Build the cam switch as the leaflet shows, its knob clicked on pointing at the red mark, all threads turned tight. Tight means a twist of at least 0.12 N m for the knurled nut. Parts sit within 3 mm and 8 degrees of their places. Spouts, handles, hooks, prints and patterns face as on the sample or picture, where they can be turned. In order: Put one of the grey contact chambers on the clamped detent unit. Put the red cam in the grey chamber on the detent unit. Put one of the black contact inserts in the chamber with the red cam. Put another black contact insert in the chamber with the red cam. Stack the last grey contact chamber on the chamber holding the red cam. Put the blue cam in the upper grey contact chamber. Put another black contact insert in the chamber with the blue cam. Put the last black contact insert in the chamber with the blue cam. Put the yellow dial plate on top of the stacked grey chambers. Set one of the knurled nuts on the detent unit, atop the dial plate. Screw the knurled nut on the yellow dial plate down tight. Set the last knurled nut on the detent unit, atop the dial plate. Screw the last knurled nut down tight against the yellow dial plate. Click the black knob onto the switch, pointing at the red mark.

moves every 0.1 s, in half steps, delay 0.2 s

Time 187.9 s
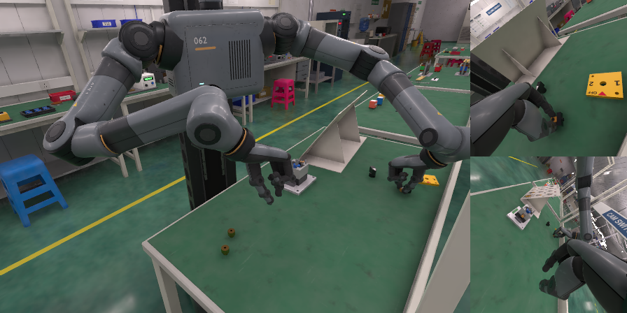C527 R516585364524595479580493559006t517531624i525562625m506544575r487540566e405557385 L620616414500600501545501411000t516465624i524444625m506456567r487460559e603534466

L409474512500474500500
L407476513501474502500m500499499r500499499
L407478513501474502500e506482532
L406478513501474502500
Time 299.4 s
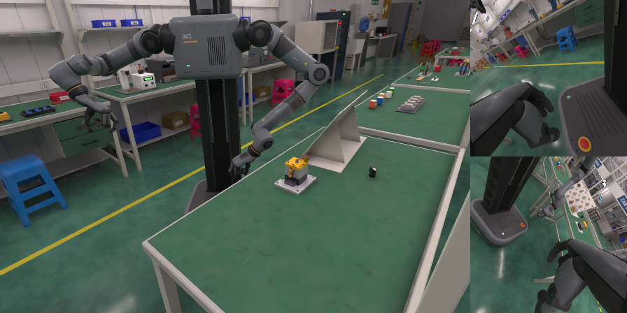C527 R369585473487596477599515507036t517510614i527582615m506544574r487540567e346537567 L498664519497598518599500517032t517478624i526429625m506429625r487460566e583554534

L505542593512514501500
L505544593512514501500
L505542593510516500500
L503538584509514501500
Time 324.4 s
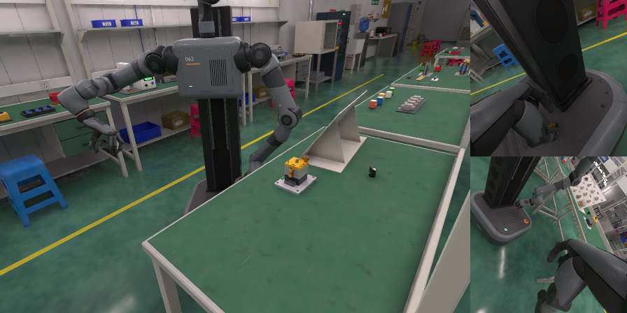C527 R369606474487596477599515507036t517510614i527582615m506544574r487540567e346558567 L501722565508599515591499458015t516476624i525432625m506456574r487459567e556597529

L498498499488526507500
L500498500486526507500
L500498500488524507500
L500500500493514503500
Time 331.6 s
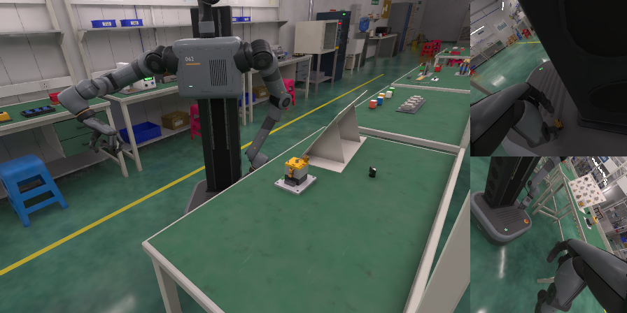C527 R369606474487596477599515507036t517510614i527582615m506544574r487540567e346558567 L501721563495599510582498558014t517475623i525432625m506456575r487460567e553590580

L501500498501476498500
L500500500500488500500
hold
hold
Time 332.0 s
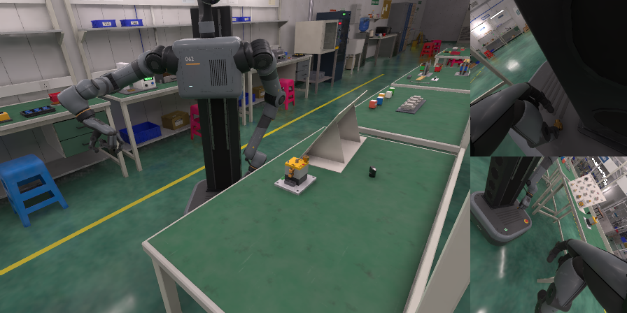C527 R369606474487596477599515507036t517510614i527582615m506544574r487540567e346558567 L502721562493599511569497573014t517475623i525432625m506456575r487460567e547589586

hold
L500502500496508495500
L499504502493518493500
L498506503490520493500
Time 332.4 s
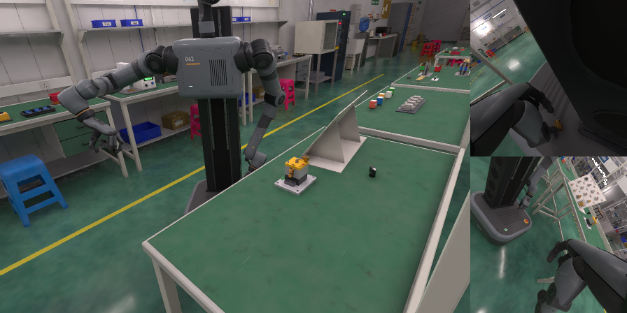C527 R369606474487596477599515507036t517510614i527582615m506544574r487540567e346558567 L502721562493599510568497573014t517475623i525432625m506456575r487460567e547589586

L499506502492518494500
L499512502495512497500
L500518500
L499518497e499514480
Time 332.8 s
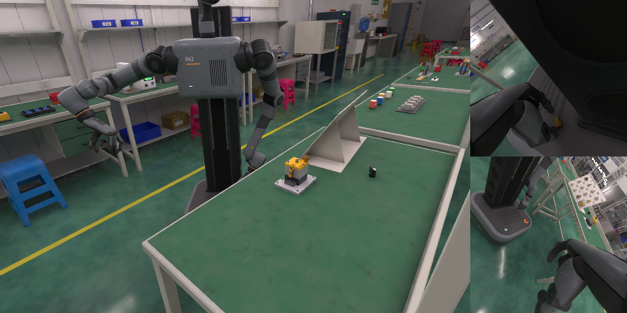C527 R369606474487596477599515507036t517510614i527582615m506544574r487540567e346558567 L501723563499600504577498563014t517475623i525432625m506456575r487460567e545589586

L500512500e501510484
L502506501
hold
hold
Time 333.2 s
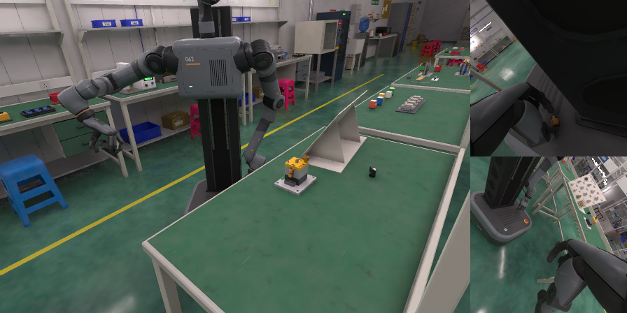C527 R369606473487596477599515507036t517510614i527582615m506544574r487540567e346559567 L501726563500600504578498563014t517475623i525432625m506456575r487460567e545592582

hold
L499500502
hold
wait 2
Lt500495500i500505500
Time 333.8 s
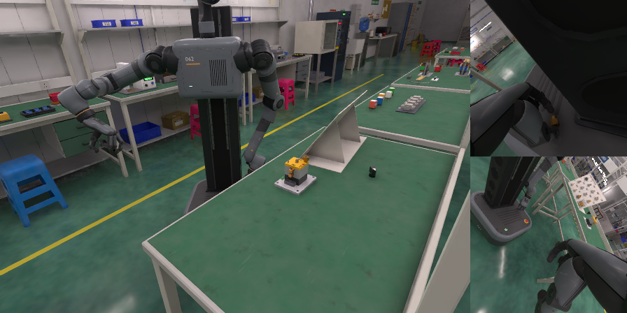C527 R369606474487596477599515507036t517510614i527582615m506544574r487540567e346558567 L501726563500600504578498563014t517475623i525432625m506456575r487460567e545592582

hold
hold
Lt500496500i499505500
Lt500497500i500505500
Lt500497500i500505500
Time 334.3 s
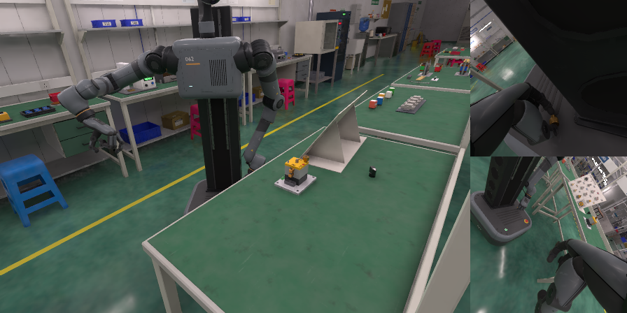C527 R369606474487596477599515507036t517510614i527582615m506544574r487540567e346558567 L501726563500600504578498563008t517471623i525437625m506456575r487460567e545592582

Li500503499r500500499
Lt501494498i500506497m500500497r500500497
hold
Lt501492498i499507498m500500497r500500497
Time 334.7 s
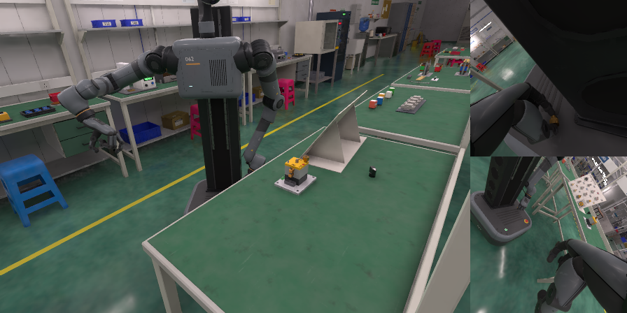C527 R369606474487596477599515507036t517510614i527582615m506544574r487540567e346558567 L501726563499600504578498563006t516470624i525439625m506456575r487460566e545592582

Lm500500497r500500497
Lm500500497r500500497
Lm500500497r500500497
hold
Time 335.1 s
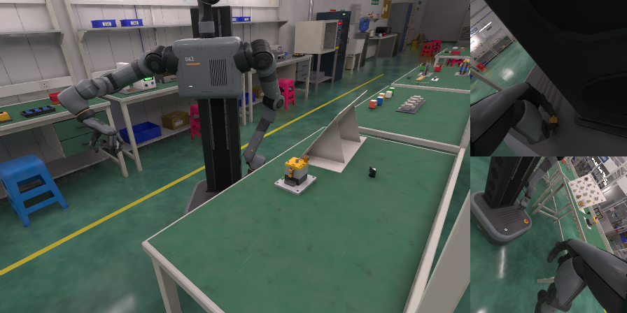C527 R369606474487596477599515507036t517510614i527582615m506544574r487540567e346558567 L501726563499600504578498563004t516469623i525440625m506456571r487460562e545592582

L500498500m500500497r500499498
L500496500
L500494500
L500494500m500499498r500499498
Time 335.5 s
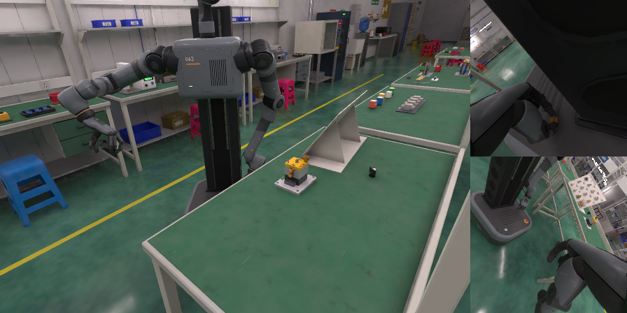C527 R369606474487596477599515507036t517510614i527582615m506544574r487540567e346558567 L501726563499600504578498563001t516467623i525442624m506456568r487459560e545592582

L500492500
L500492500
L500494500
hold
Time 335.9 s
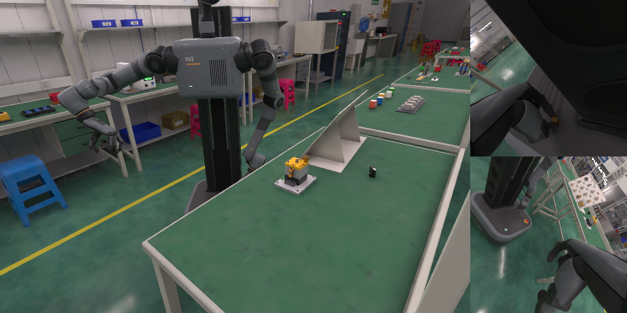C527 R369606474487596477599515507036t517510614i527582615m506544574r487540567e346558567 L501724563500600504578498563000t517466623i524443624m506455565r487458558e545591584

hold
hold
L498496499
L498494499
L501490498
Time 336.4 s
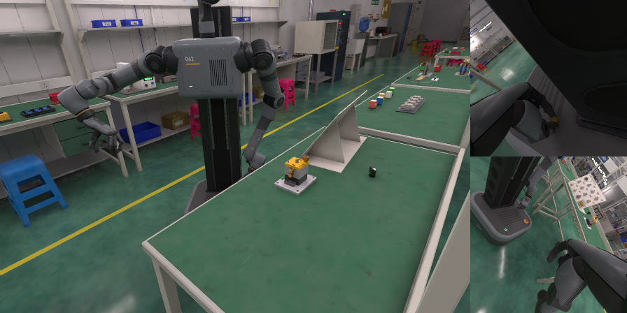C527 R369606474487596477599515507036t517510614i527582615m506544574r487540567e346558567 L501724563500600504578498563000t517466623i524443624m506455565r487458557e546590584

L501486498
L501484496
L499480494
L499476494
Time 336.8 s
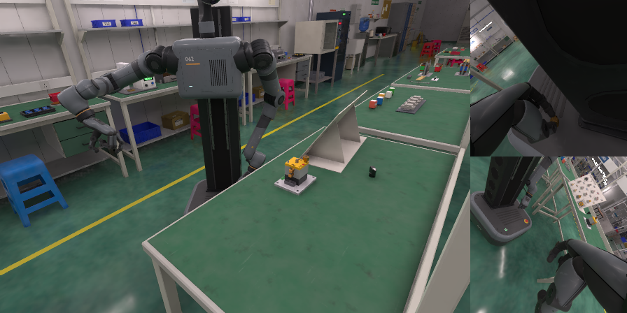C527 R369606474487596477599515507036t517510614i527582615m506544574r487540567e346558567 L501721562499600504578498563000t517466623i524443624m506455565r487458557e546589587

L499474494
L500474493
L498474492
L500476493
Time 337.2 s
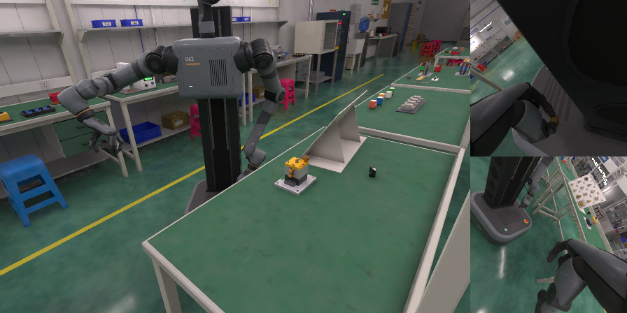C527 R369606474487596477599515507036t517510614i527582615m506544574r487540567e346558567 L501717561500600504578498563000t517466623i524443624m506455565r487458557e547585591

L501482496
L501490498
Lt500496499
L500500500
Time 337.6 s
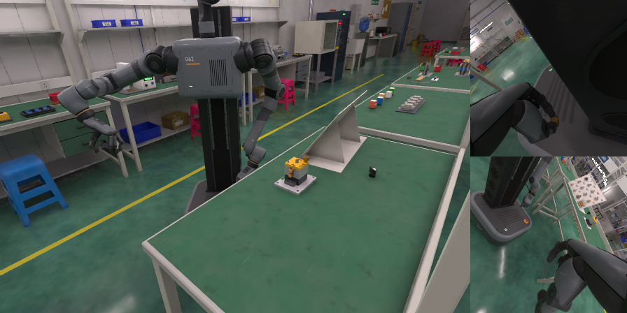C527 R369606474487596477599515507036t517510614i527582615m506544574r487540567e346558567 L501711560500600504578498563000t517466623i524443624m506455565r487458557e548582594

hold
L500498500t501496499
R500490500e500490500 L500490500e496490502
R500476500e500476500 L500476500e497476501
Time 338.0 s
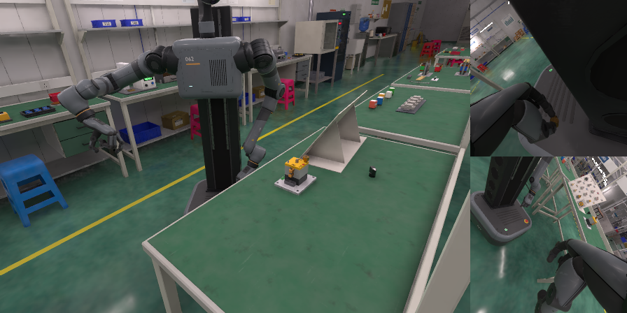C527 R369606474487596477599515507036t517510614i527582615m506544574r487540567e346558567 L501711560500600504578498563000t516466623i524443624m506455565r487458557e548581595

R500462500e500462500 L499462502e499462502
R500450500e500458500 L500450500e500452507
R500448500e500458500 L500450500i500505499e500450507
R500456500e500458500 L500456500e501456503
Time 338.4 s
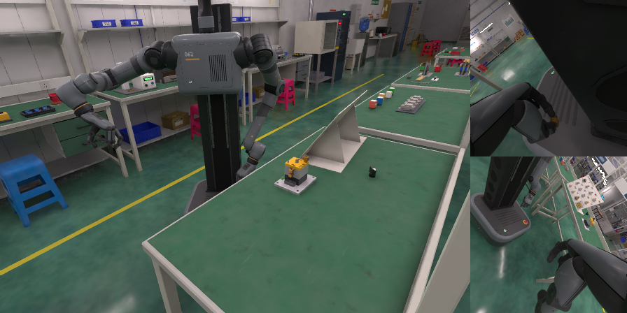C527 R369600473487596477599515507036t517510614i527582615m506544574r487540567e346554567 L501705560500600504578498563000t516466623i524443624m506455565r487458557e547576595

R500462500e500458500 L500460500e500460500
R500464500e500460500 L500462500t502496499i500505498e500460500
R500464500e500462500 L500464500t501498500i500502499e499462497
R500502500e500496500 L500502500t500503502i500497502m500501510r500502509e499500494
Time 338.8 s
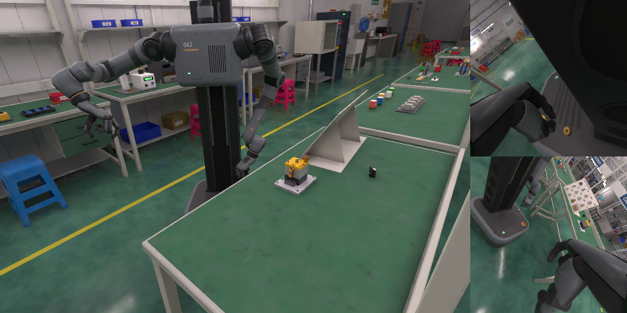C527 R369590473487596477599515507036t517510614i527582615m506544574r487540567e346544567 L501695560500600504578498563000t517462622i524447623m506455565r487458557e547566596

Re500518500 Lt500501502i500499502e499518502
Lt500499501
Lt500496500i500504500
Lt500495500
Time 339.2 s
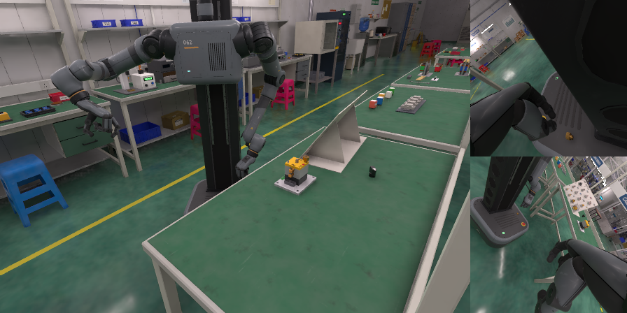C527 R369590473487596477599515507036t517510614i527582615m506544574r487540567e346542567 L501694560500600504578498563000t517464623i524446625m506456574r487460565e547565595

Li500503500
Lt500500501i500497501
Lt499514502i501483503
Lt499529502i503463502
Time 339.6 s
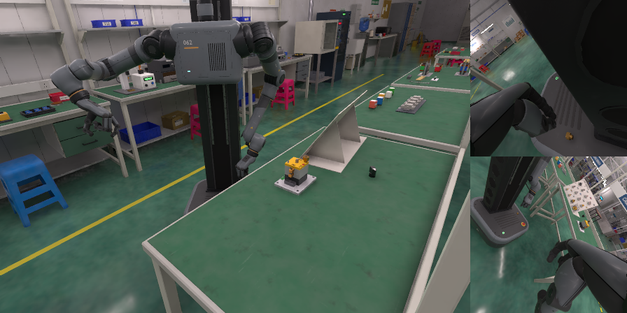C527 R369589473487596477599515507036t517510614i527582615m506544574r487540567e346542567 L501694560500600504578498563000t517460624i524448625m506456575r487460566e547564596

Lt501540500i505452498
Lt502536498
Lt501527496
Lt500516496i501488497
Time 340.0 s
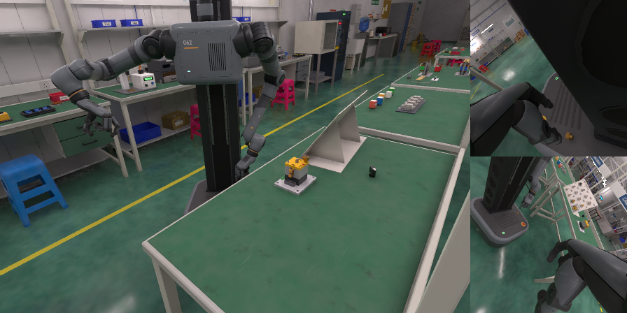C527 R369589473487596477599515507036t517510614i527582615m506544574r487540567e346542567 L501694560500600504578498563031t516485626i527418629m506456575r487460566e547564596

hold
hold
hold
hold
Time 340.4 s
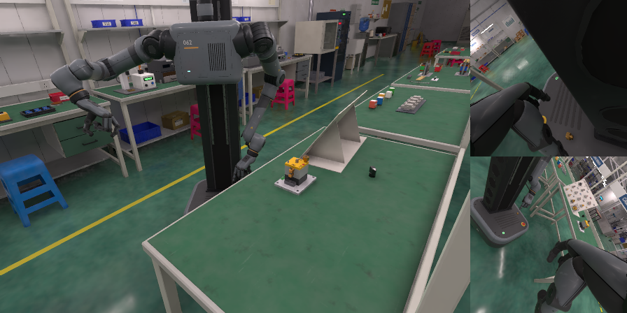C527 R369589473487596477599515507036t517510614i527582615m506544574r487540567e346542567 L501694560500600504578498563069t517512622i529397625m506456575r487460566e547564596

hold
R500502500 L500502500
R500512500e500514500 L500512500e502512501
R500528500e500532500 L500528500e502530501
R500542500e500542500 L500542500e500542500
R500548500e500544500 L500548500e498546496
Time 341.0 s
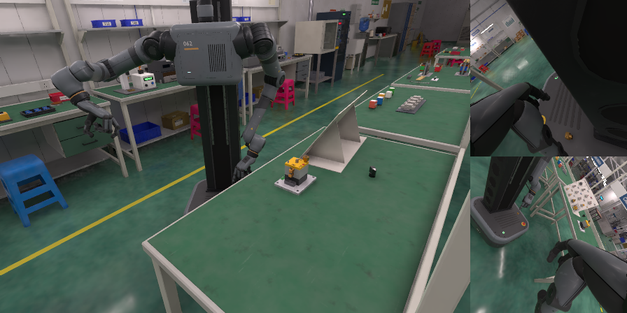C527 R369592474487596477599515507036t517510614i527582615m506544574r487540567e346543567 L501696560499600504578498563070t517513622i529396624m506456575r487460566e547566596

R500548500e500542500 L500548500e499546494
R500538500e500540500 L500540500e502540501
R500522500e498532499 L500524500e502526508
hold
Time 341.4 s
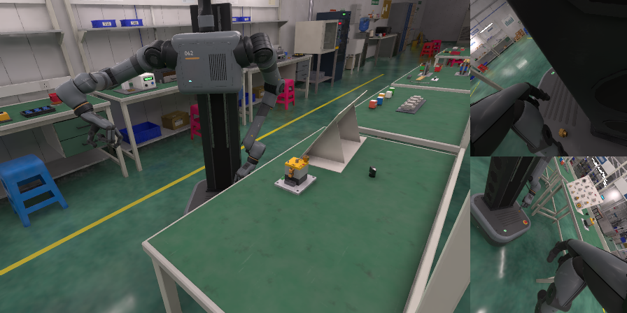C527 R369602474487596477599515507036t517510614i527582615m506544574r487540567e346553567 L501706560500600504578498563070t517513622i529396624m506456575r487460566e547576595

hold
hold
hold
R500502500
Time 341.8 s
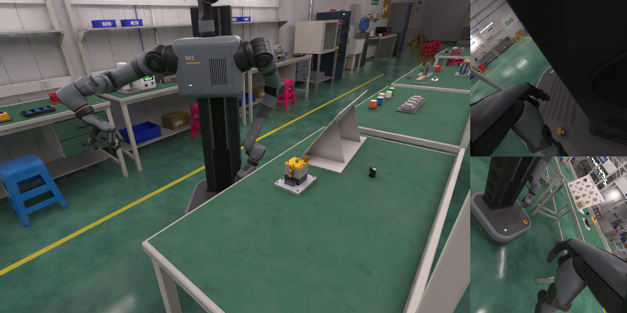C527 R369603474487596477599515507036t517510614i527582615m506544574r487540567e346557567 L501708560500600504578498563070t517513622i529396624m506456575r487460566e547579596

hold
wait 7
L501504498500504500500t500490502i500504501
L502508497500510500500t500484502i499509501
L501514496500516500500t500483497i499511500
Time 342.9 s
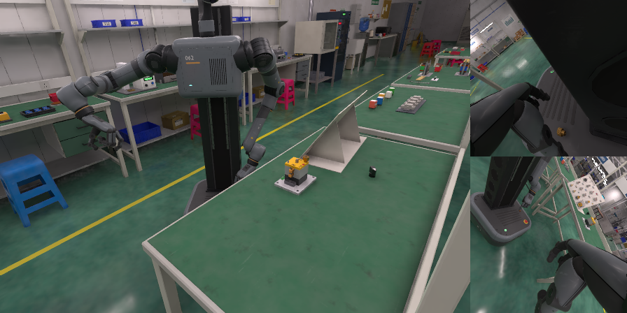C527 R369604474487596477599515507036t517510614i527582615m506544574r487540567e346557567 L501708560500600504578498562070t517513622i529396624m506456575r487460566e547579596

L501516496497520501500t500487494i499508499
L502516494497520501500t500489487
L503518495500520500500t500488487i500505493
L502518494500520500500t500489490i500510486
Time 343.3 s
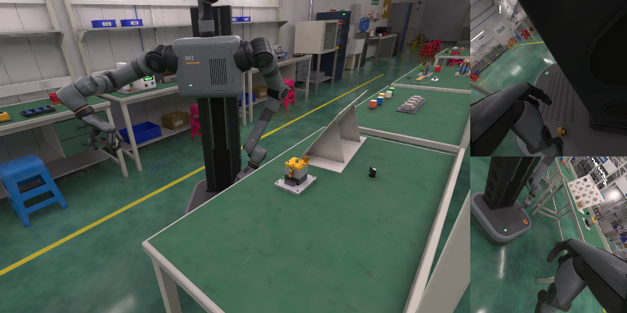C527 R369604474487596477599515507036t517510614i527582615m506544574r487540567e346557567 L501711559500600503584498554045t517494621i528410626m506456575r487460566e551582591

L502518494499520502500t500490495i499511485
L503518495497522501500i499510489
L503518495498522499500t500496500i499510496
L502516494499520502500t500499500i500499501m500500499
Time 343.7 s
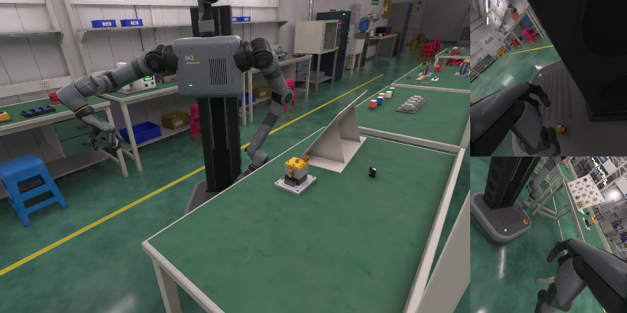C527 R369604474487596477599515507036t517510614i527582615m506544574r487540567e346557567 L502716557500600502592499538024t517480608i527422611m506456575r487460566e556586582

L502516494499520502500i500501500m500500499
L501516496500518500500t500503500i500501499m500501500
L502514497500516500500t500501500i499506498m500500499r500500499
L504512498499514502500i500503500m500500501r500500501
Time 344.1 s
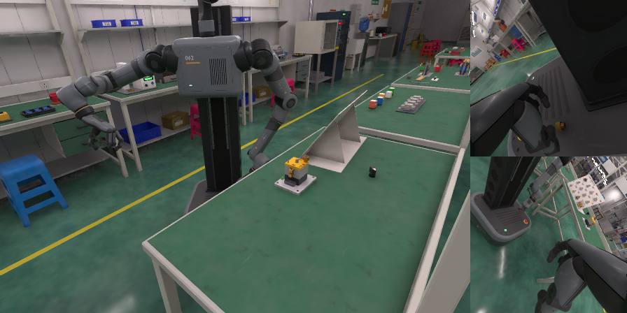C527 R369604474487596477599515507036t517510614i527582615m506544574r487540567e346557567 L502719556500600500597500525020t517478608i526425610m506456574r487460566e559590573

L502508497499510502500i500501500r500500501
Lt500496499i500502499m500500498r500500499
Lt500501500i500501500m500499500r500499500
Lt500498499i500503499m500500499r500500499
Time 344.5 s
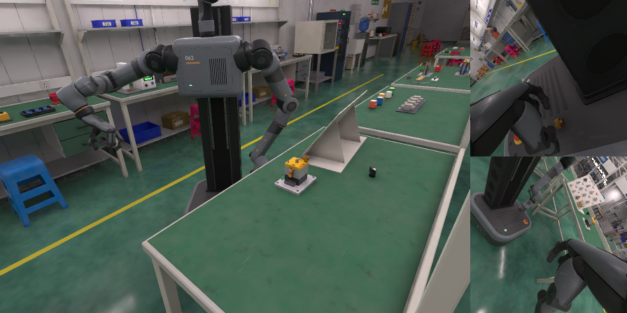C527 R369604474487596477599515507036t517510614i527582615m506544574r487540567e346557567 L503722555500600500599500514019t517479608i526430609m506456575r487460567e560592566

Lt500500501i500500501m500500502r500500501
L500504500t500498500i500501500m500500501r500501500
L498518499500494500500t500500501i500499501m500500501
L499532497500488500500i500499500
L501534498
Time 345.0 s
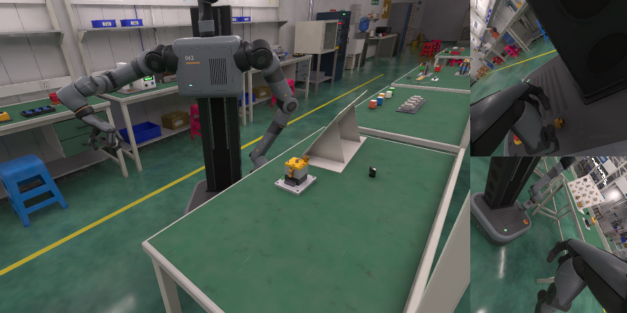C527 R369604474487596477599515507036t517510614i527582615m506544574r487540567e346557567 L503722555500600500599500514016t517477608i526432609m506456575r487460567e559592566

L500528500
L500520500t500500499
L500514500
L501508498
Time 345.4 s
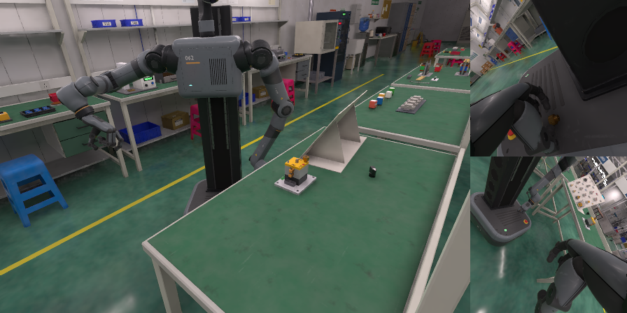C527 R369604474487596477599515507036t517510614i527582615m506544574r487540567e346557567 L503729555500600500598500520017t517477608i526431609m506456575r487460566e553596563

hold
L500502500
hold
hold
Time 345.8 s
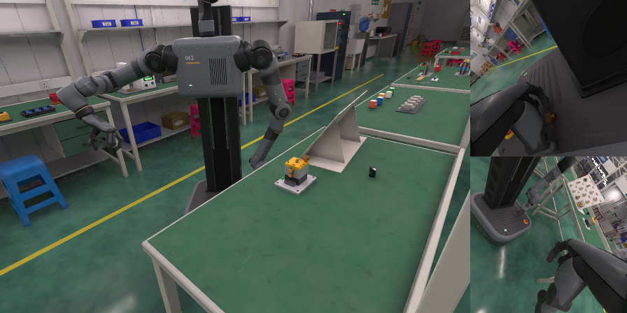C527 R369604474487596477599515507036t517510614i527582615m506544574r487540567e346557567 L503731555500600500598500519017t517477607i526431609m506456575r487460566e551598562

hold
Lt500496500i500505500
hold
Lt500496500i500505500
Lt500497500i500505500
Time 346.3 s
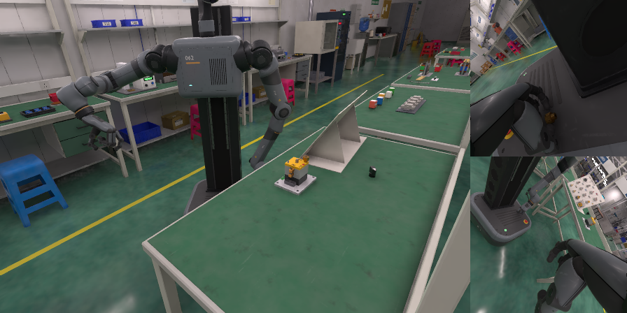C527 R369604474487596477599515507036t517510614i527582615m506544574r487540567e346557567 L503731555500600500598500519014t517475607i526433609m506456575r487460566e551598562

Li500505500
Lt500498500i500505500
Lt500498500i500505500
Lt500500499i500501499
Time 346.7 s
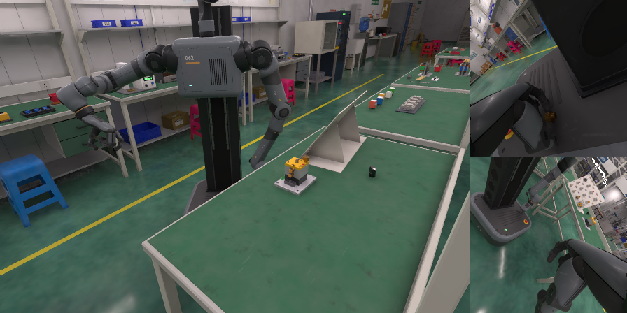C527 R369604474487596477599515507036t517510614i527582615m506544574r487540567e346557567 L503731555500600500598500519008t518472607i525438609m506456575r487460566e551598562

Lt500498499i500502498m500500497r500499498
Lr500500497
Lt501496499i500504499m500500497
L500498500500498500500m500500497r500500497
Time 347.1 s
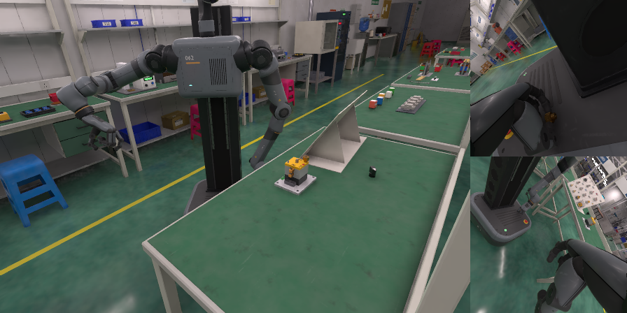C527 R369604474487596477599515507036t517510614i527582615m506544574r487540567e346557567 L503731555500600500598500519007t517471607i525440608m506456574r487460565e551598562

Lm500500497r500500497
Lt501496499i500504498m500500497
Lt500496499m500500497r500500497
hold
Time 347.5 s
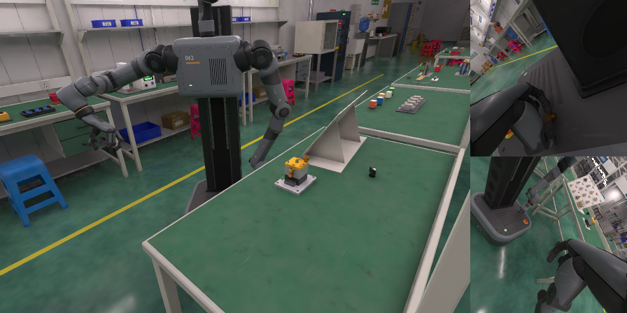C527 R369604474487596477599515507036t517510614i527582615m506544574r487540567e346557567 L503731555500600500598500520006t517471607i525441609m506456570r487460562e551598562

L500498500m500500497r500499498
L500496500
L500494500
L500492500r500499499
